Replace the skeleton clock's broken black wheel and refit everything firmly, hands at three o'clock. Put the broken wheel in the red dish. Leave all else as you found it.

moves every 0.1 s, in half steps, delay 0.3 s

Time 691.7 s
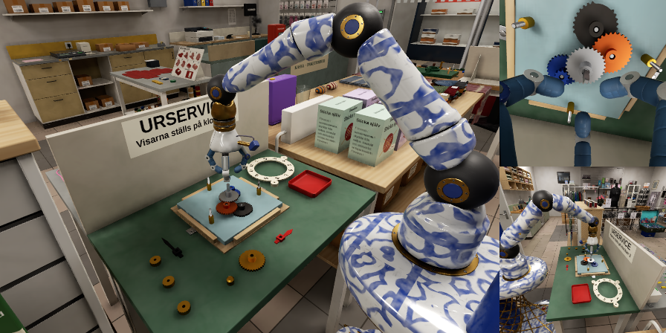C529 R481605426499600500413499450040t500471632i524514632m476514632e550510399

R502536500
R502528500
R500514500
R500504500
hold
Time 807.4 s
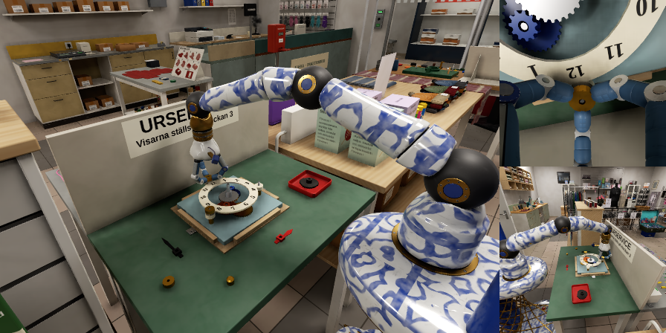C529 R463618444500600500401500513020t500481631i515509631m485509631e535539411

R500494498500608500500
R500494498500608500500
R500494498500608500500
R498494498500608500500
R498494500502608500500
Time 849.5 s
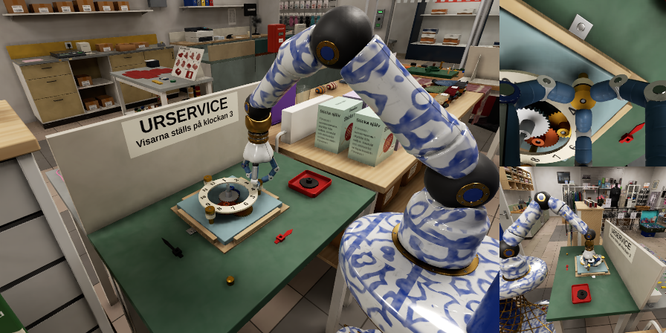C529 R504619436498600499571501430020t500482630i516508632m484510632e538511378

R502502500500452498500t500497500i502501499m499501499
R502502500498428498500t500497500i502501500m498501499
R502500500498412500500t500494500i506503500m495503499
R500500500498404500500t500495501i506504500m494503500
R500500500500402500500t500496502i504503501m496502501
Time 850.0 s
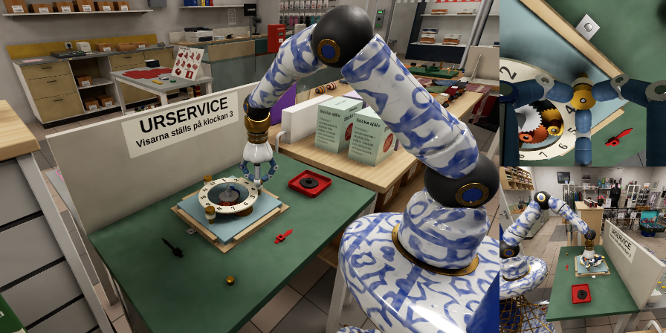C529 R504619436500600500585500447024t500480630i517509632m482511632e539511379

R500500500500402500500t500498502i502502501
R502498500498402500500
R500500500498402500500
R500500500498402500500t500499500
R500500498498402500500
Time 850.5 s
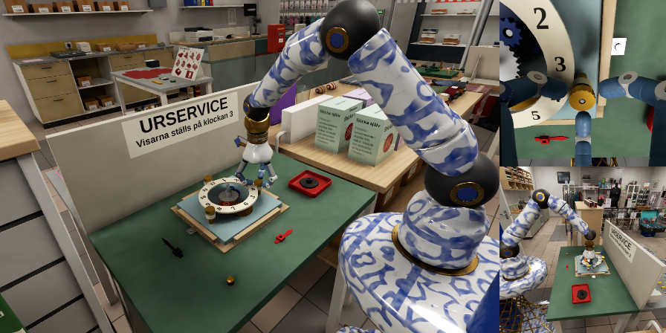C529 R504619436500600500595500531037t500474632i523513632m477514633e543508385

R500498498498410502500
R500498500500444502500
R500500500500480500500
R500500500
hold
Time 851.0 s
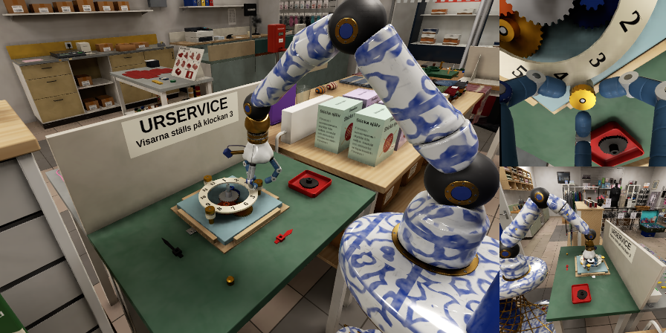C529 R504619436500600499535501594038t500473632i523513633m477514633e548507391

R502500500500500500500t500503500i498499500m502498500
R500502500500494500500t500505500i496498500m504497500
R500502500500492502500t500505500m504497500
R500502500500494502500t500504500i496497500m504497500
Rt500503500i496497500m505497500
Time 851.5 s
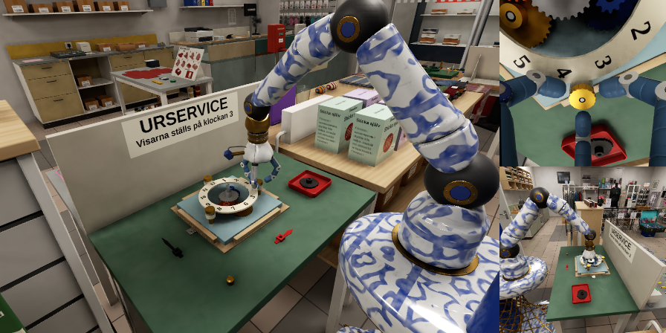C529 R504619436500600499527501596037t500473632i523513633m477514633e549507391

Rt500503500i496497500
Rt500503500i495498500m505498500
Rt500504500i500501500m501500500
Rt500502498i495497496m505497496
Rt500509494i485492489m514492489
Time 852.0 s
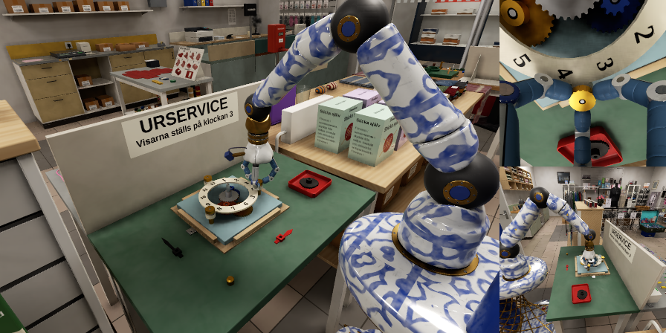C529 R504619436499600499522501597023t500480633i517509633m483509633e549507392

R500500500500506500500t500514489i479488482m521488482
R500498500500540500500t500511493i483490488m517490488
R500496500500576500500m516490488
R500496500500594500500i482490487m517489487
R500496500500596500500t500513491i480490484m519488484
R500496500502596500500t500515489i478489482m521487481
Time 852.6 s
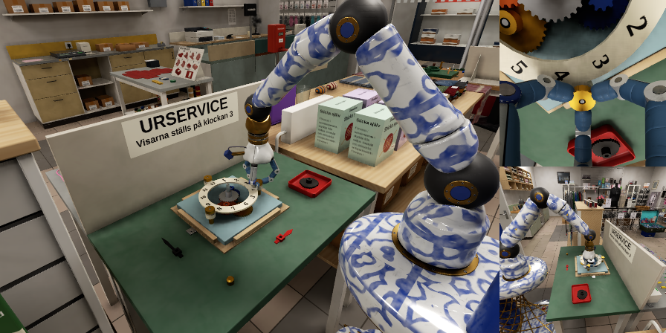C529 R504619436499600499534501594020t500482632i516509632m485509632e548507391

R500496500502596500500t500516488i477488480m522487480
R500496500500592500500
R500494502500586500500
R498494502500576500500
R498494502502564500500
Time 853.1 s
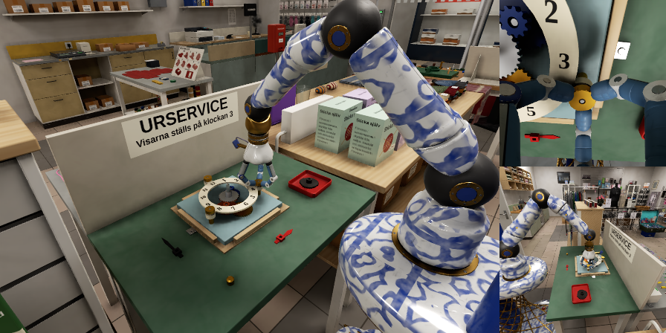C529 R504619436499600499597501525019t500482632i516508632m486509632e544508385

R500494502502554500500i476490480m520484480
R500494502500546500500
R500494502500540500500
R501494504500534500500i475492480m519481480
R503494504502532500500
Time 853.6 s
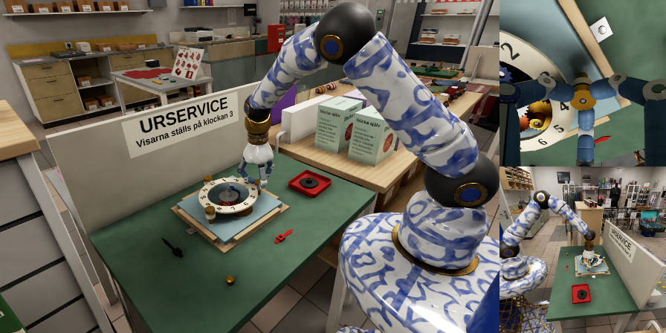C529 R504619435499600499593501464020t500482632i517506632m487512633e540510381

R502494502502530500500i474493480m518479479
R500494502500530500500
R500494502500528500500
hold
R502494502500506500500i473495479m517478479
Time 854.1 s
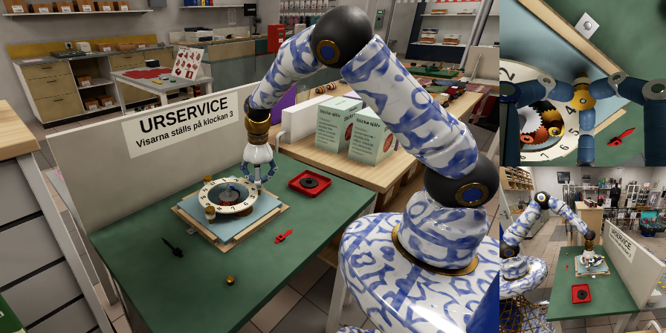C529 R504619435499600499580500440020t500482632i517506632m488513633e538511379

hold
hold
R502496502t500508494i486495491m511488490
R500498502502502500500t500501500i500499500m501500500
Rt500499500i501500500m499500500
Rt500498500i502501500m498500500
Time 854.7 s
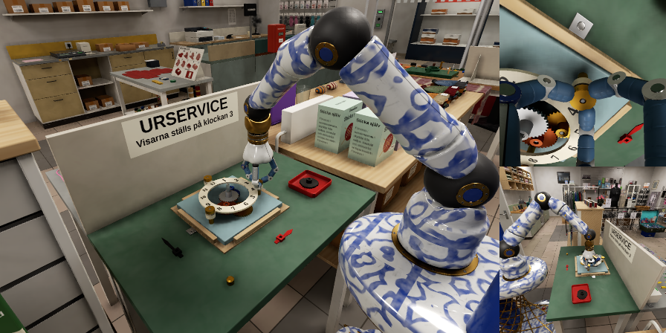C529 R504619435499600499572500431020t500482632i517505632m487513633e537511378

Rt500498499i502502499m498499499
Rt500497499m498500499
Rt500492500i506506500m491502499
R502496500t500492500i507507500m488503499
R502482500t500494501m491501500
R500466498500498500500i502504500m496499500
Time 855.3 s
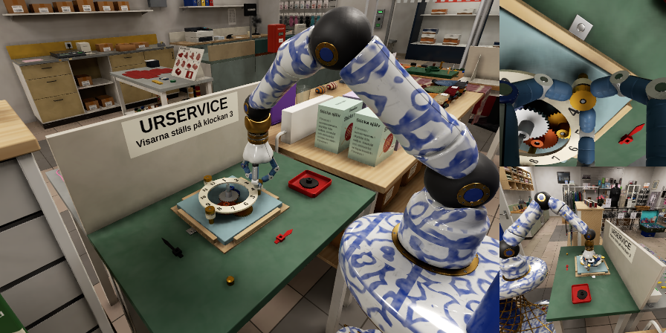C529 R504619436499600500572501430025t500479632i519506632m485515633e537511378

R500466498500486500500
R501474494500470500500
R505482481498444498500
R510488468498418498500
R514494456500402500500
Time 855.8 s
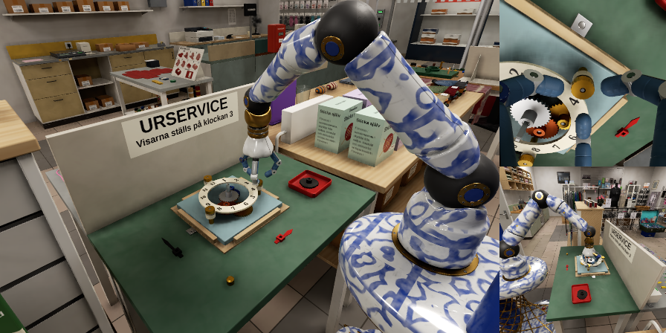C529 R504614436499600500575501433043t500471633i526514632m474515632e540509377

R515500447500396500500
R516504441500394498500
R518508439500392498500
R518512437498392500500
R518514437498394500500
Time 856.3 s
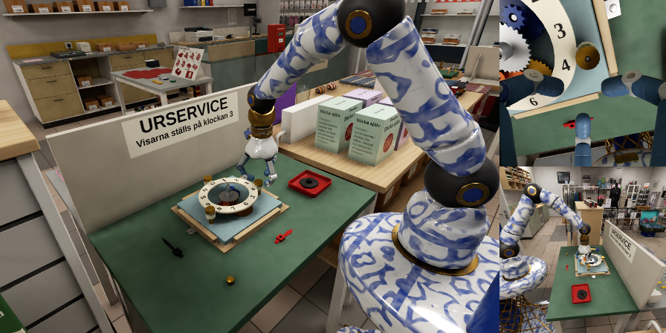C529 R507611426499600500600501502043t500471633i525514632m474515632e548502375

R518518437498394498500
R519520437498394498500
R518522439498394500500
R518524441498392500500
R517528445500394500500
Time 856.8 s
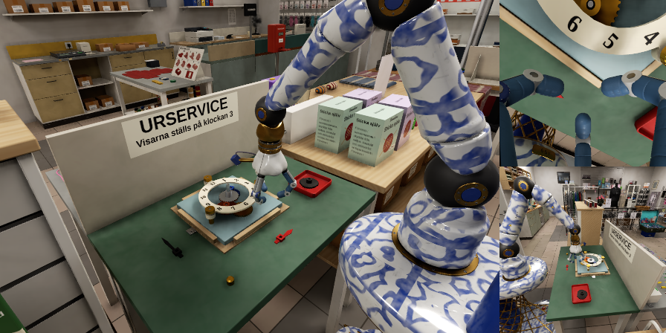C529 R511615409499600500552500586043t500471633i525514632m474515632e557496374

R513532452500398500500
R509532464498414500500
R505532479498434500500
R503532492500462500500
R502532498
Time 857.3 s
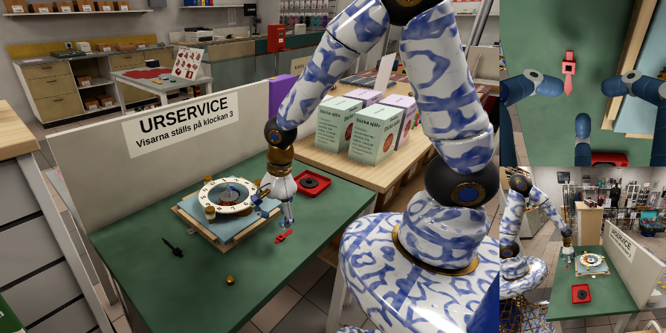C529 R516621396499600500465499594043t500471633i525514632m474515632e560495374

R500522500
hold
R500498500500500500500
hold
R500500500t500505500i498499500m502498500
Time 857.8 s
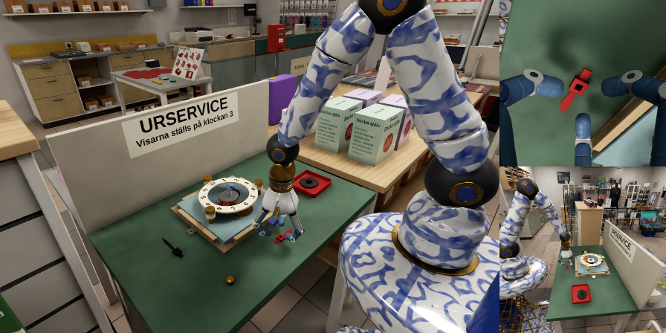C529 R517630392499600500431499572043t500471633i525514632m474515632e555498377

R502508500498500500500t500507500i496498500m504497500
R504516499498498500500
R504518499t500504499i496498500m504498500
R502516500t500503500i496498500m504498500
R500510500i496498500m504498500
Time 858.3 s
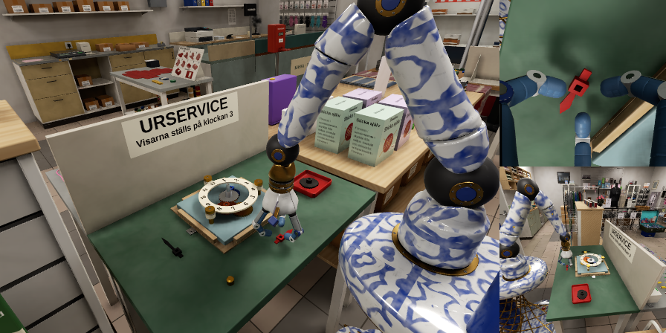C529 R517631392499600499431500572038t500475633i524513632m476514632e555498378

Rt500502500i496498500m504498500
Rt500503500i496498500m504498500
Rt500504500i496498500m504498500
Ri496498500m504498500
R500498500t500504500i496498500m504497500
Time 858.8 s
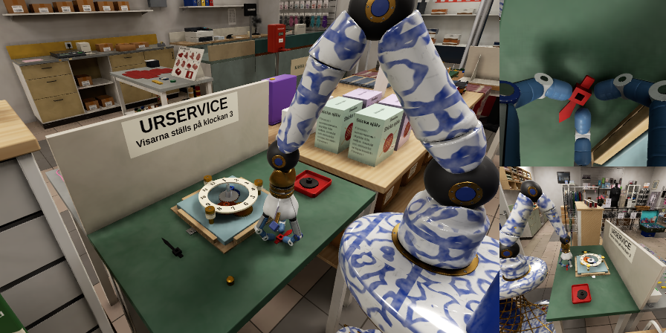C529 R517634391499600499430500571027t500479633i519511632m481511632e552500379

Rt500499500i500499500m500499500
R500498500t500502498i496497497m504497497
Rt500502497
R502496500t500504498i495497497m505497497
R502486500i494497497m506497497
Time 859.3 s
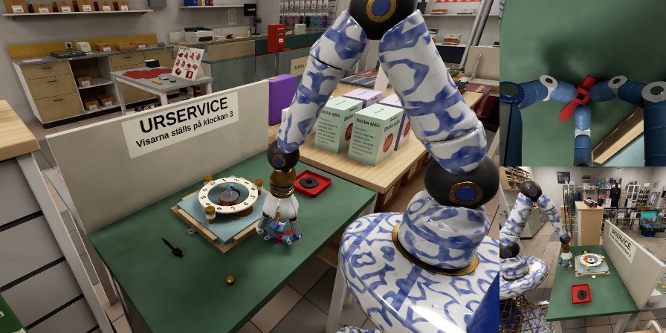C529 R517634391499600499430500571017t500483633i514508633m485508633e552500379

R500470500t500505498i493497496m507497496
R496452503
R489438510t500506497i492496495m508496495
R473434526
R453438543t500506496i490495494m510495494
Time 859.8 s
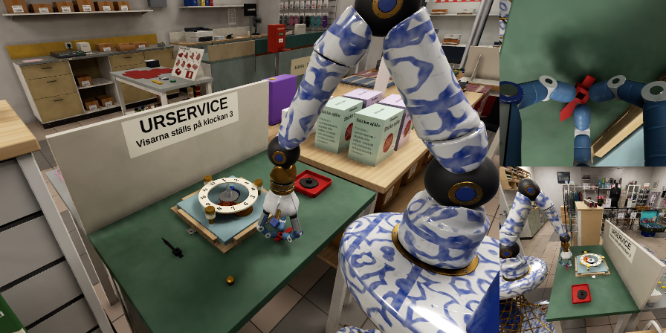C529 R517631391499600499430500571017t500484633i514508633m486508633e555498378

R441448555
R436456559t500507495i489494492m511494492
R432464564
R430468564t500509494i488493491m512493491
R430474566
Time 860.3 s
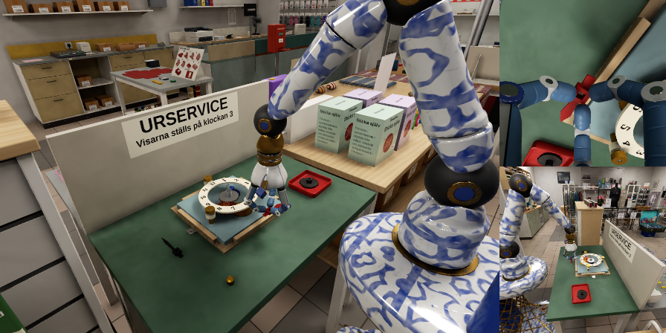C529 R508615400499600499430500571016t500484633i514508633m486508633e561495377

R430478564i486493490m514493490
R436488559
R443496552t500511493i485492489m515492489
R459506538i484491488m516491488
R477514521
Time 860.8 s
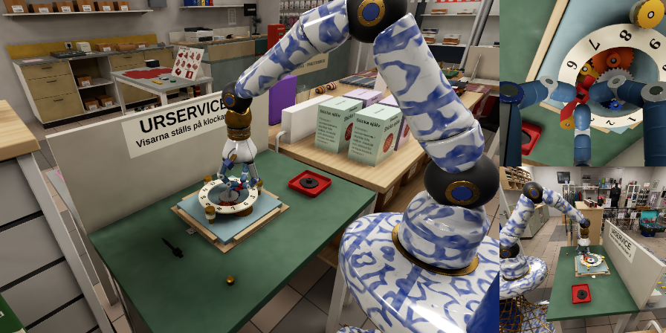C529 R490606417500600499430501571016t500484633i514508633m486508633e551503385

R489510510t500512492i483491487m517491487
Rt500513491i482491486m518491486
hold
Rt500513490i481490484m519490484
R502502500
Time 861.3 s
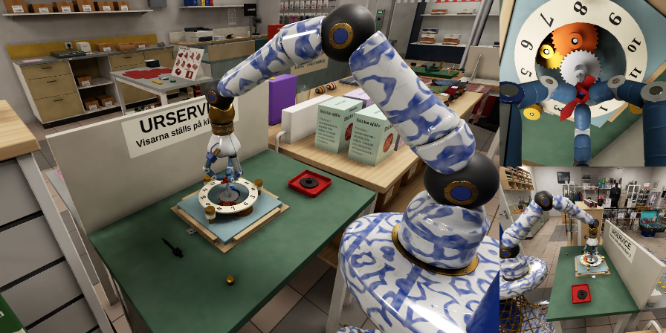C529 R480607426499600499430500571016t500484633i514508633m486508633e544511391

R502508500t500514490i480489483m520489484
R504512499500498498500t500515489i479489482m521489482
R504514499
R502512500500500498500
R500510500
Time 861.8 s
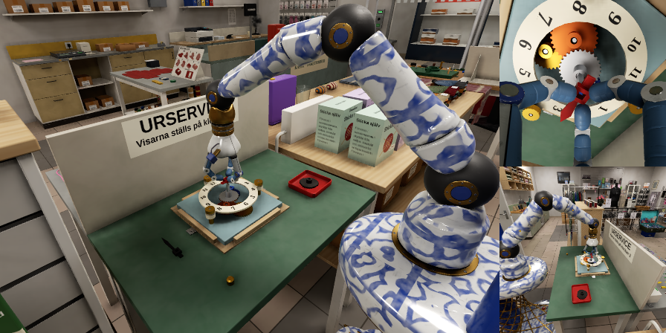C529 R480608426499600499430500571016t500484633i514508633m486508633e544511391

R500508500
R500508500
hold
hold
hold
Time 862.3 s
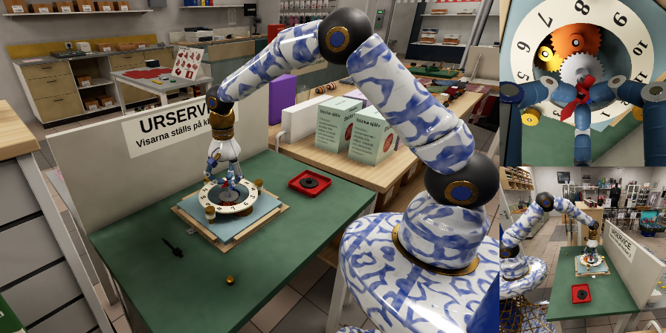C529 R481611425500600499430501571016t500484633i514508633m486508633e543512391

R502518500
R502532500
R500532500
R502524500
R502520500
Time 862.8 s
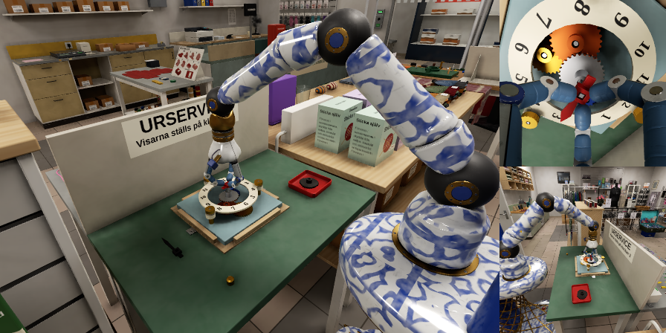C529 R481613425500600499430501571016t500484633i514508633m486508633e542512392

R502520502
hold
hold
R502508500t500508495i488494492m512494492
R500502500t500501500i499500500m501500500
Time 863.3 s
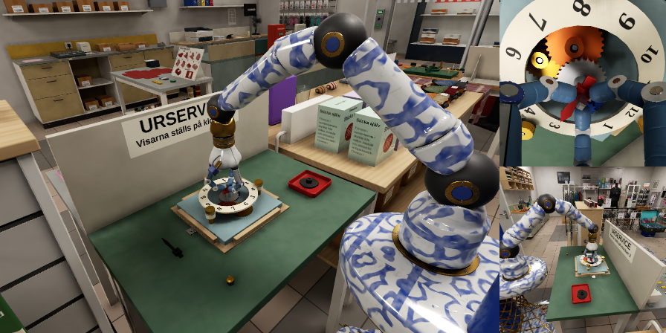C529 R480616425500600499430501571016t500484632i514508632m486508633e541514392

Rt500499500i501500500m499500500
R502502500t500498500i502501500m498501500
Rt500497500
Rt500496500i503502500m497502500
Rt500492500i508505500m493504500
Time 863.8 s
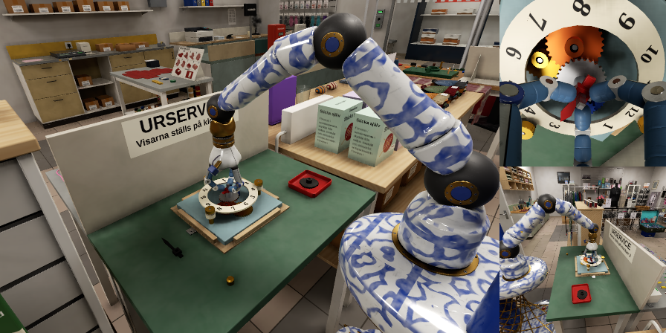C529 R480616425500600499430501571017t500484632i514508632m485508633e541514392

R500496500t500489500i510506500m491506500
R500480500
R498464500500498500500
R497458496500492500500t500499500i501501500m498501500
R492464489500480500500
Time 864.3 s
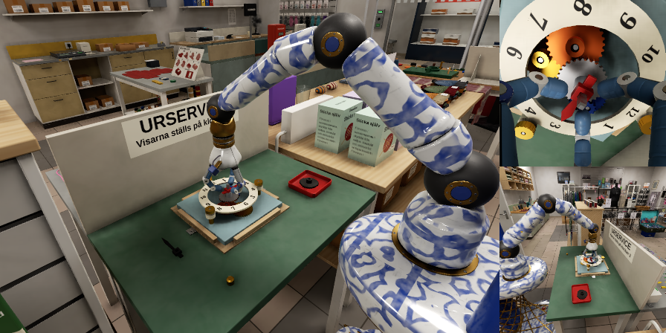C529 R481616425500600499430501571034t500475633i522512632m479512633e541514392

R475474465500456502500
R457484437500432502500
R442496415500420500500
R434508404500416500500
R431520398500418500500
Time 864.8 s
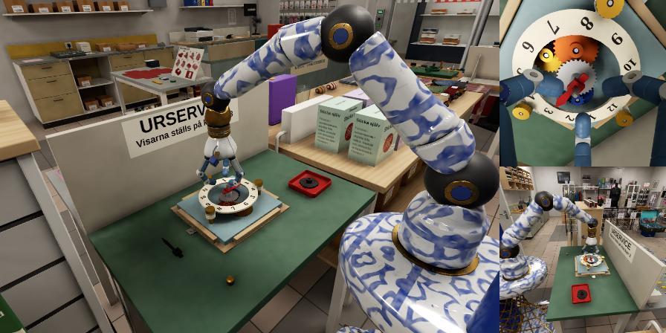C529 R477607420500600499415500552043t500471633i526515633m475515633e543511390

R432528400500420502500
R434542404500420502500
R441556411500422502500
R451570426500430502500
R464578444500442502500
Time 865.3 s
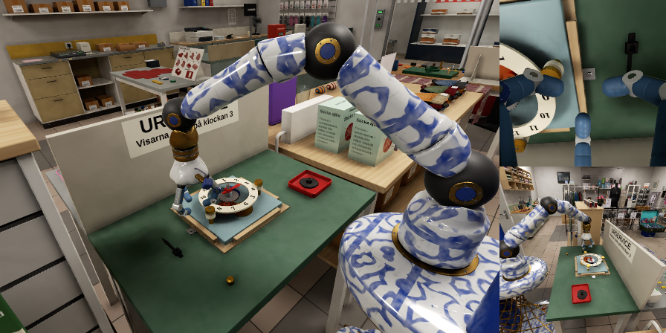C529 R461610397500600500401500486043t500471633i526515633m475515633e534517385

R479570469500460500500
R492552487498478500500
R500526498498492502500
R502508502500498502500
hold
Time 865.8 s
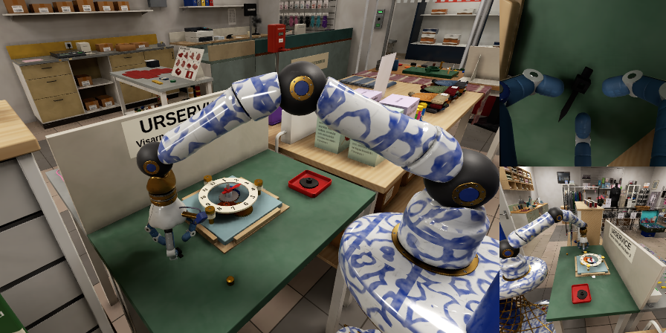C529 R449629379500600500427500432043t500471633i526515633m475515633e523532381

hold
R496510503t500504500i498498500m503498500
R495520505498498500500t500506500i496497500m504497500
R497516505i496497500m504497500
R500504502500498502500t500504500i496498500m505497500
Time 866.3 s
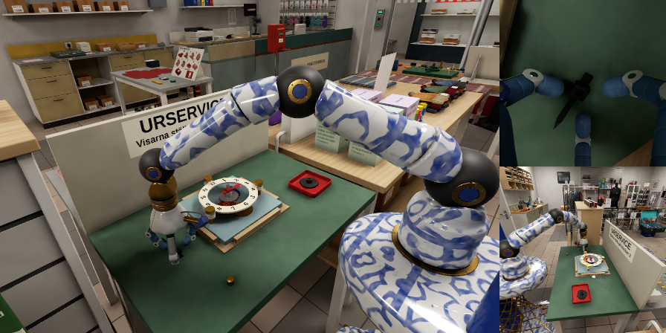C529 R449631379499600500428499430043t500471633i525515633m475515633e522534381

Ri496498500m505498500
R500500500t500503500i496498500m505498500
Rt500503500i496498500m505497500
Rt500503500i496498500m504497500
R500498500t500503500i496498500m504497500
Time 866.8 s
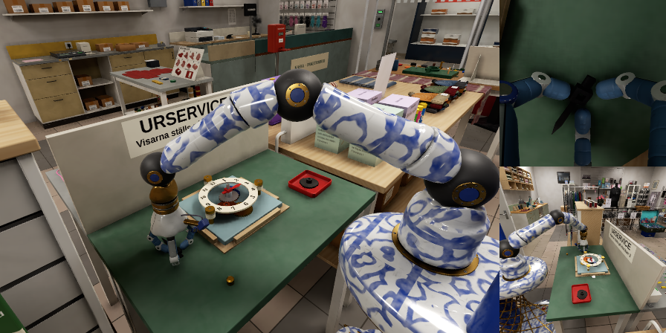C529 R449634380499600500429499429030t500477633i520512633m481511633e521536382

Rt500504500i496497500m505497500
R500498500t500499500i499499500m501500500
Rt500505496i492495494m508496494
R500498500t500511492i484491487m515491487
R500494500t500516489i480489482m520489482
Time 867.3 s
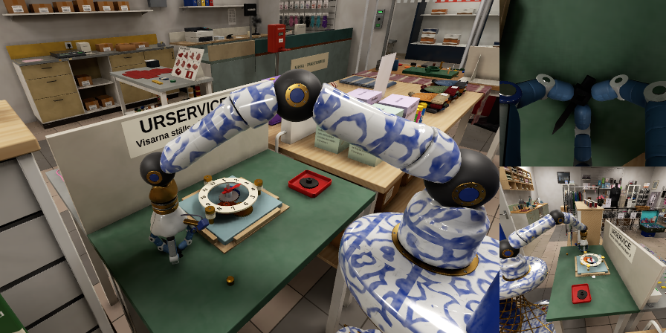C529 R448634380499600500429499429019t500481633i516509634m486508634e521536382

R500482500t500513492i482490486m516491486
R502466500t500510494i486492490m513493490
R503438504m513492490
R507416509
R518406526
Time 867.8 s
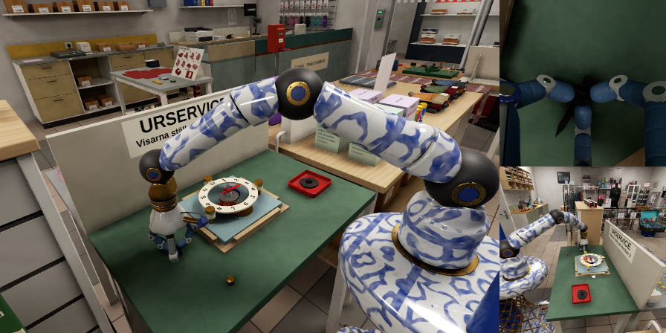C529 R448631380499600500429499429017t500482632i515509632m488507632e522535382

R530412544t500511493i484491488m515491488
R543428565500502498500t500513492i482490486m516490487
R555446577t500514490i481489484m518489484
R560464585
R562476586
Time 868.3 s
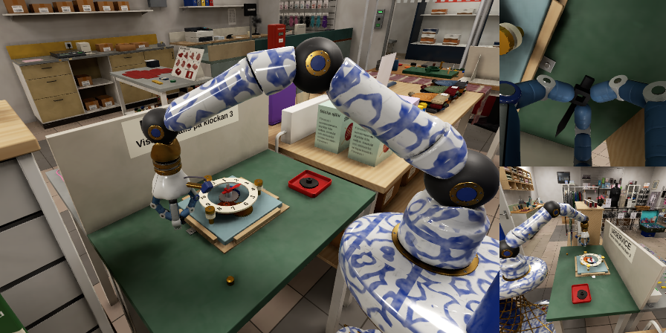C529 R454610387498600500429499429017t500482632i515509632m488507632e529523384

R563488588t500512492i482489486m516490487
R563498588t500509494i486492490m513492490
R558506583
R553514573
R538518553500500500500
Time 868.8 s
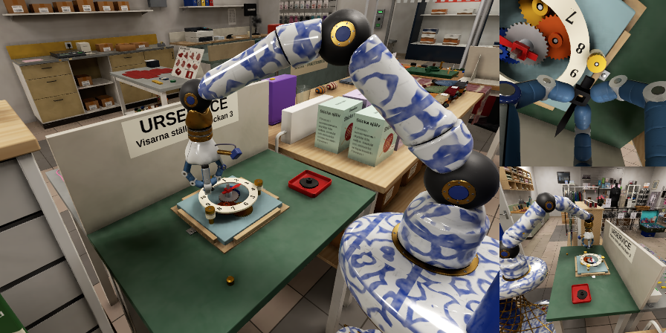C529 R470603410499600500429499430017t500482632i515509632m488507632e543512393

R523518531
R510512515
hold
R502500500
hold
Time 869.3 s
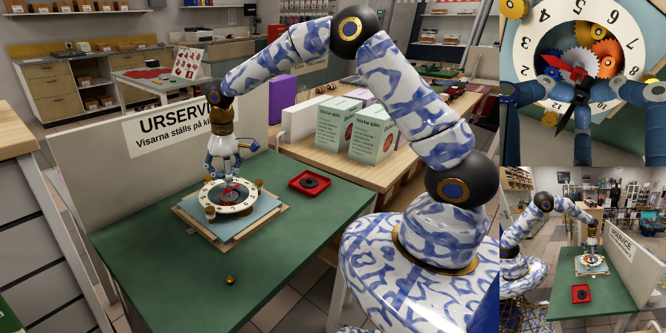C529 R480607424499600500429499430017t500482632i515509632m488507632e550511400

R500500500500502500500
R498510500500508500500
R498520500498514498500
R498522500
R500518500500504500500
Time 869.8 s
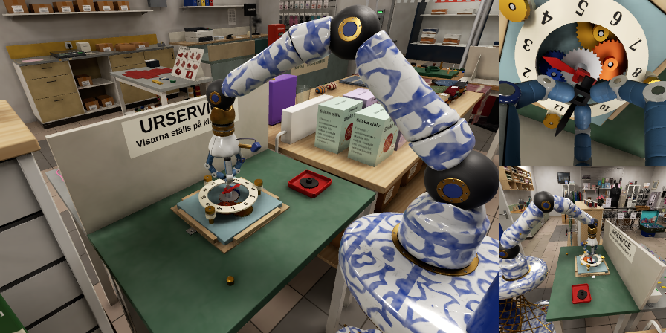C529 R480607425499600500428499431017t500482632i515509632m488507632e550511400

R500512498
R500510498
R500508500
Rt500511493i485490488m514491489
Rt500513492i483489486m516490487
